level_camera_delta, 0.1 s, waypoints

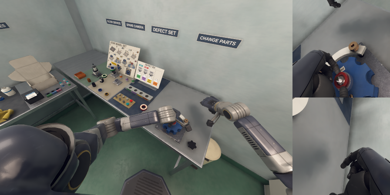R 405 519 387, 49 83 28, -50 0 87, 39, tips 15 10 124, 15 84 125, 7 43 74, -10 40 66, -21 40 59. L 170 566 313, 0 100 0, -64 0 -77, 17, tips 17 -24 107, 17 -68 108, 6 -45 63, -10 -43 56, -22 -42 51. Base. Camera 1512, 0 73 68, 100 0 0

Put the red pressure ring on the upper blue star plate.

R501501500t500500500i500500500m500500499r500500500l499500499 L500501501500500500502t500502500i500498500m500500500r500501500l501500500 B499500500
